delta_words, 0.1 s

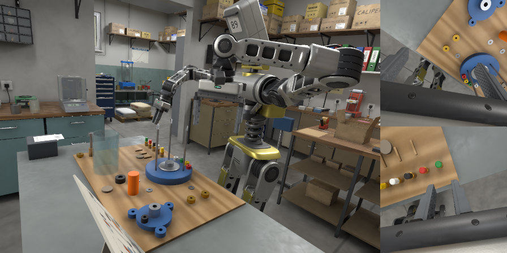R -168 308 1175, -30 94 -17, -51 0 86, 26. L 86 150 598, 0 100 0, -91 0 42, 110. Base. Camera 1301, 2 26 96, 100 -9 0

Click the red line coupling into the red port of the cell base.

R down 1 L near 1 B501500549
